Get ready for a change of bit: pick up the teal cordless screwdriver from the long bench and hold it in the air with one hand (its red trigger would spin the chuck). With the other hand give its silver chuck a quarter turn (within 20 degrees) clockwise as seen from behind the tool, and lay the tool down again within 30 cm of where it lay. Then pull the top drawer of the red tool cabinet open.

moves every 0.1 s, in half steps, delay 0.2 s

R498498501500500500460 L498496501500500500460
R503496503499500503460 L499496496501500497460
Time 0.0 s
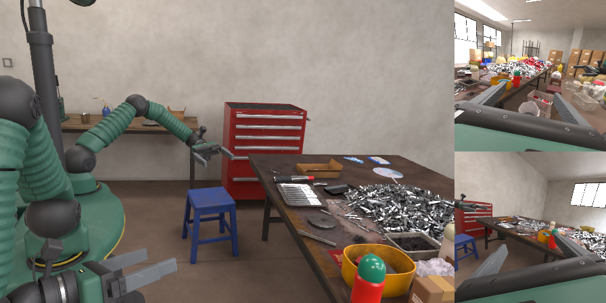C516 R470594376576507565563466430110e413519366 L497593531549507413413511452110e409545553

R513494507497500505460 L500494487504502492460
R525490513493502511460 L503490476508504485460
R540488519491504518466 L506488467511506476460
R552486526489504524500 L506484460514508470460
R559484528486504528500 L507484456515508468500
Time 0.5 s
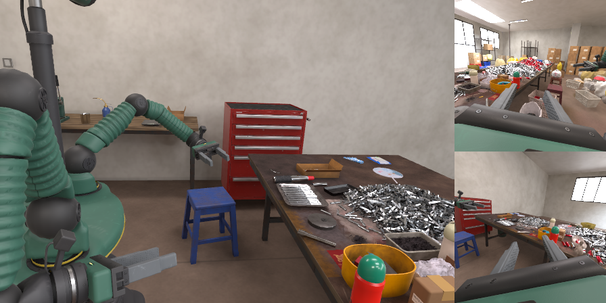C516 R474593378575514564565467431050e413517371 L497592527548507413413520454056e409544553

R562482529484504528500 L508484451517508467500
R562482529484504528500 L507482450517508467500
R563482528486506528500 L508482451517508467500
R562482529486506528500 L508482451516508465500
R562482529484506528500 L508484451514508466500
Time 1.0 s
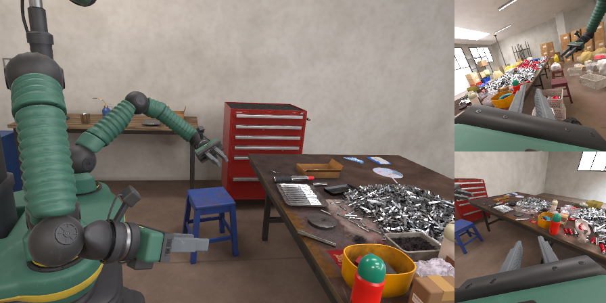C516 R491589386570540559570476433038e410510393 L500588515543506410421551465023e410541550

R562480529484506528500 L508484451515508468500
R561480527484506530500 L508484451517508467500
R561480527484504530500 L508482451517508467500
R563480526486504528500 L508482451517508467500
R561480527485506526500 L508484451517510467500
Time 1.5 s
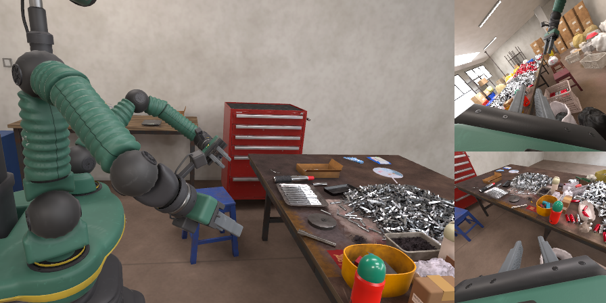C516 R507585394558566549573486433038e408509401 L503585502539507408439577480023e412539546

R561480527486506528500 L508486451517508467500
R560478529486504528500 L508484451514508466500
R557480526485506526500 L506484454515508468500
R551482524486506523500 L507484456516508470500
R540484519489504518500 L506488465513506475500
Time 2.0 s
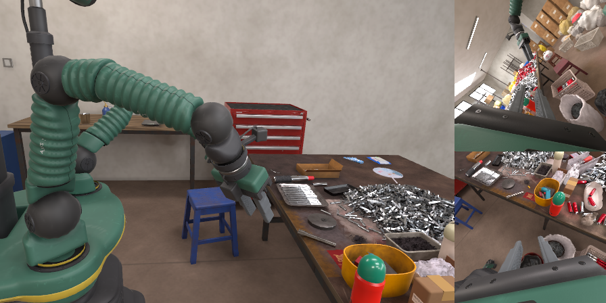C516 R524580402539584537573496432038e420511396 L505581489534510406464593497023e414537543

R527488512492502513500 L502490474509504482500
R513492507496502508500 L500492487505502490500
R503494503 L496494495
hold
hold
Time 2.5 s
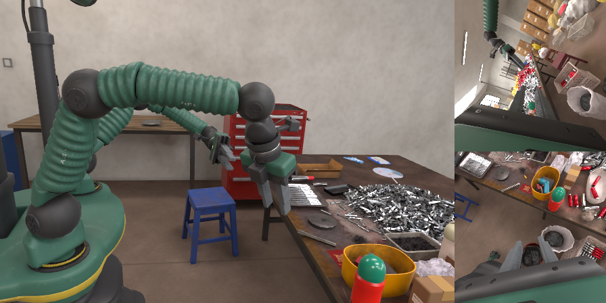C516 R532578405528592529572500430038e434516393 L507579482532513406481598507023e415535540

hold
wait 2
R494494500 L496496501
hold
hold
R498496501
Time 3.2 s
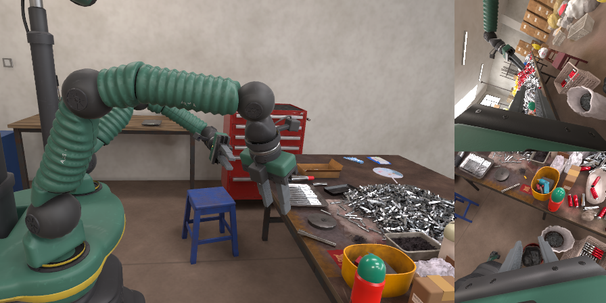C516 R532578405528591529572500430038e434516393 L507579482532513406481598507023e415535540

L498496501
B500501500
B500510500
B500525500
B500541500
B500550500
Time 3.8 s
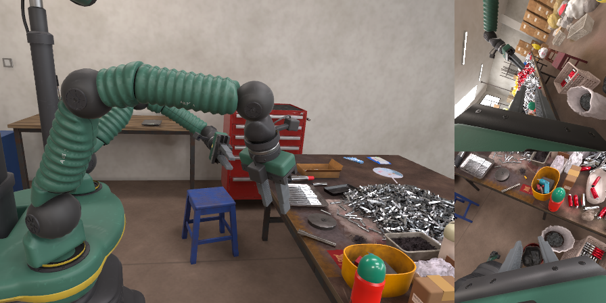C516 R532578406528591530572501430038e434516394 L506579483532513406480598507023e414535541

L493496517497500499500 B500553500
B500548500
L499498492 B500537500
B500521500
B501507500
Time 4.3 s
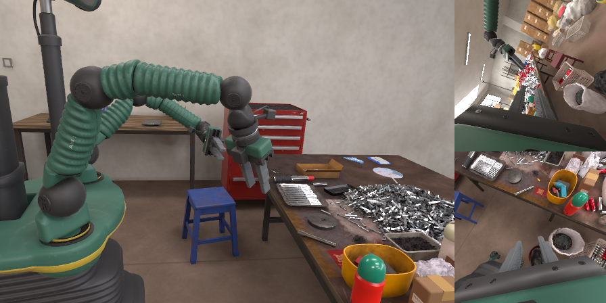C516 R523577433528591529572500430038e425516419 L498579510532512406481598506023e406535566

B507501497
B516503493
B526507489
B535510485
B543512482
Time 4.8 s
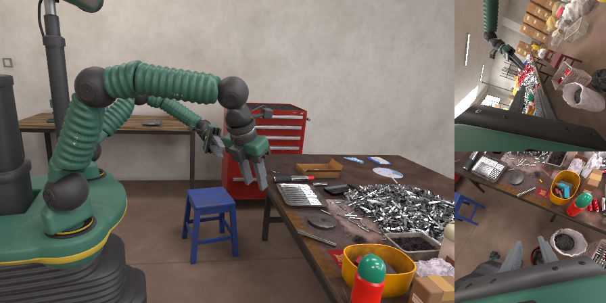C516 R524577435529591529571500429038e427516424 L499578512531513406481598507023e409535571

B550514479
B556514476
B561514474
B564515473
B565515472
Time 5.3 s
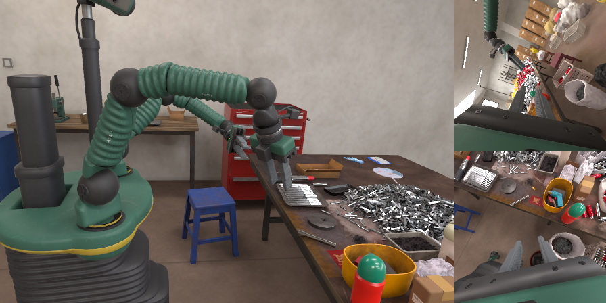C516 R542577438531591527565500424038e444516433 L524579517524512404481598508023e437535582

B565515472
B564515473
B561515474
B557514476
B551513478
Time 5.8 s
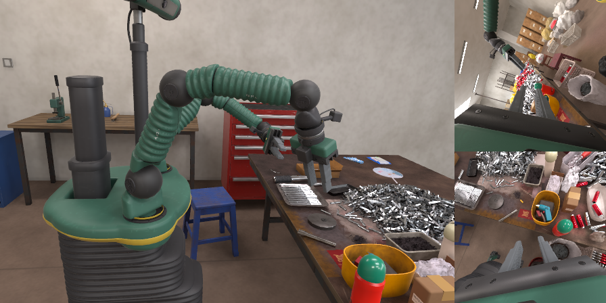C516 R569578438533591523557500418038e471516443 L559579518514512402482598510023e480535591

B544511481
B536509485
B528507488
B519505492
B509502496
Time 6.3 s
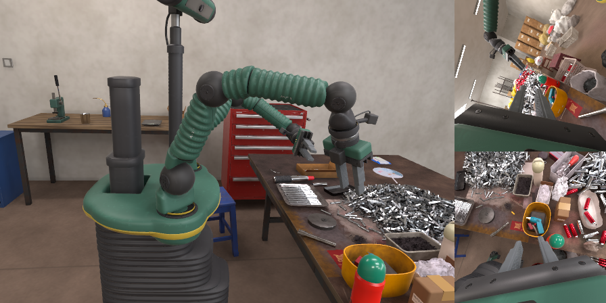C516 R590578436535591521551500414038e492516449 L586579516506512401483598511023e512535596

hold
hold
hold
hold
hold
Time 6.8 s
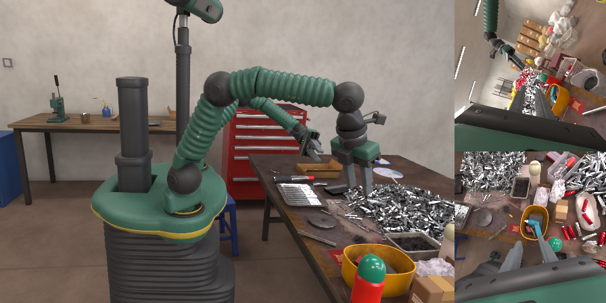C516 R593577435535591520549500413038e496516449 L590579515504512401483598511023e518535596

hold
hold
R503508501 L501498496501500496500
R511524501499500503500 L507500487501502491500
R522548497497500505500 L512500477503504482500
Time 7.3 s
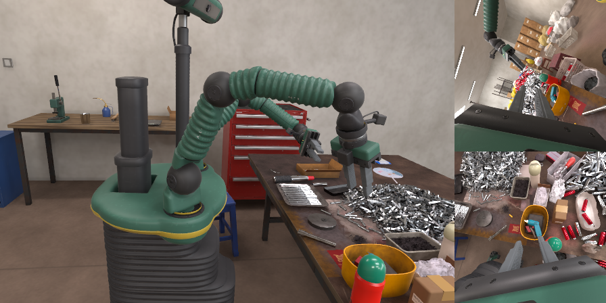C516 R593578434535591520549500413038e496516449 L590579515504512401483598511023e518535596

R530566495495500506500 L518502469503506476500
R536580495496500508500 L522504464506506471500
R539584496494500508500 L523502459505506469500
R539582496494500506500 L521502462506506471500
R533572498495500506500 L519502467504504474500
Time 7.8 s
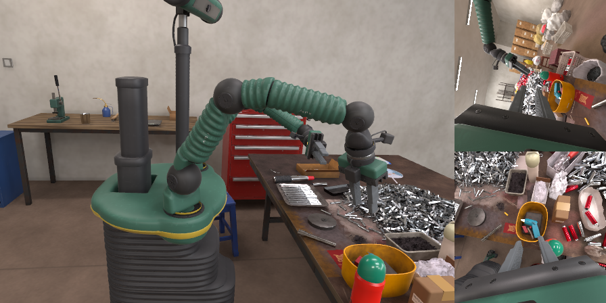C516 R599592434531593518549501413038e504521446 L594580509503514401501599515023e522538593

R523552499497500503500 L514500477502502480500
R515532500496500501500 L508498485502502487500
R506512500 L503498495
hold
R498496501500500500500
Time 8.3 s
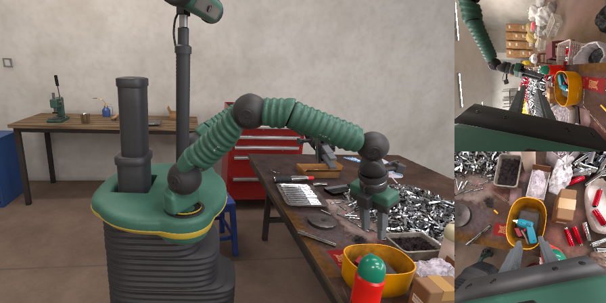C516 R608609433526595515550500413038e515529444 L599581501502517402522596517023e527542589

L496496501
hold
hold
R497496503
R499502504499500503500
R502514506495500506500
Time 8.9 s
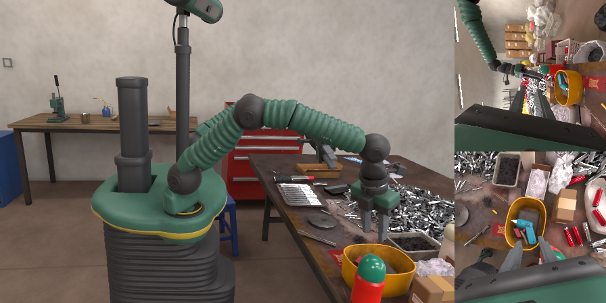C516 R608610433526596515550500413038e516529443 L599581501502518402522596518023e527542589

R506532506493500513500
R511552509489500518500
R512566511486498523500
R510570512484498524500
R507568508487500519500
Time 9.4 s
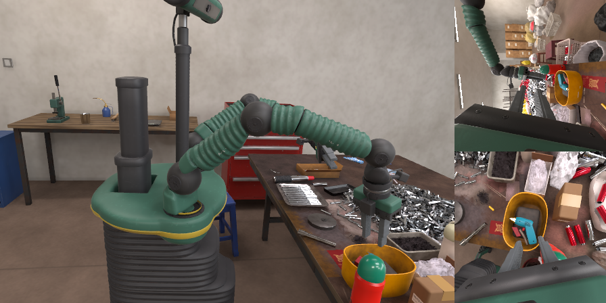C516 R610617434517598510550500413038e523535445 L599581501502518402522596518023e527542589

R501562504493500511500
R496552499495500506500e518532496
R491542499
R491534499
R494524500
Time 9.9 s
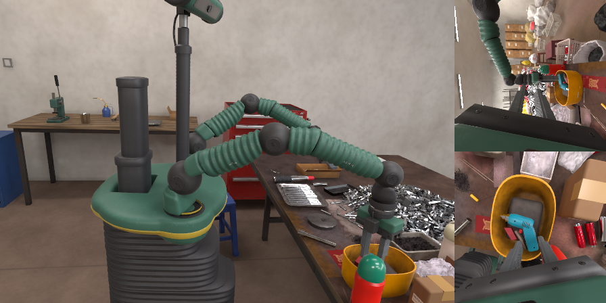C516 R611635435502600502550500414038e534548448 L599581501502518402522596518023e527542589

R496516499
R496510499
R496504499
hold
R498496501
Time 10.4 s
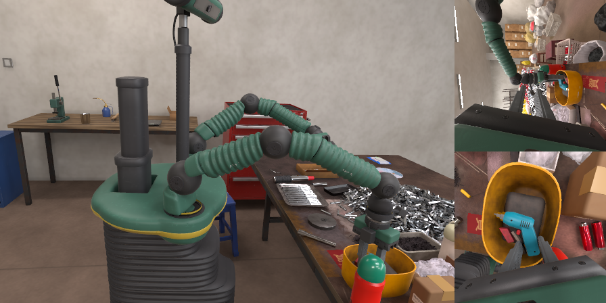C516 R610642435502600501550500414038e535549447 L599581501502518402522596518023e527542589

R498496501500500500462
hold
hold
hold
R499496503
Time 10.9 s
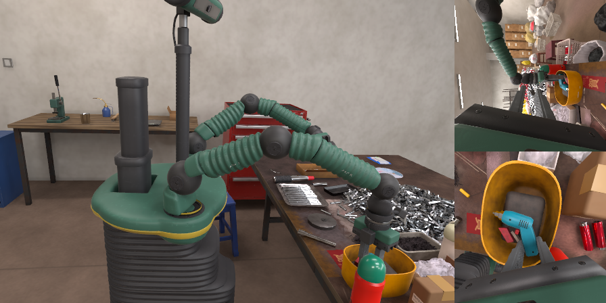C516 R610642435502600501550500414030e535549447 L599581501502518402522596518023e527542589

R499488503 L499498498
R501476504 L500498494501500497500
R506456505 L500500487
R506438506501500497500 L499500484501500496500
R499424511503500495500 L501504477500500494500
R490418516505500490500 L504504472500500494500
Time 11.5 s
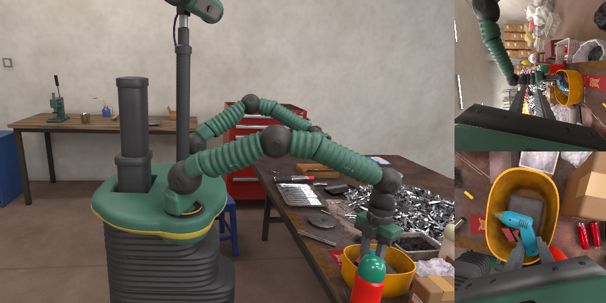C516 R611637435502600501550500414030e534549448 L600582498502518402523596518023e528542588

R476416522510500484500 L504504465500500494500
R463412529512500479500 L505506463502500493500
R452410534516500476500 L503506463502500493500
R448408535515500474500 L503504470502500493500
R450412533515500474500 L503502476500500494500
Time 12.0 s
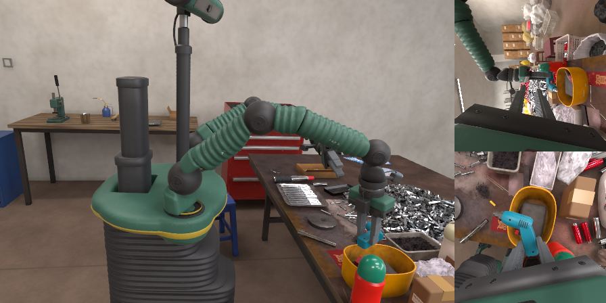C516 R606616441515599508550499414030e523533449 L602584489502519402529594519023e530544584

R455420531514500477500 L502502480501500496500
R465440523512500484500 L502502487
R478458515509498489500 L501500491499500498500
R490478507
R497488503
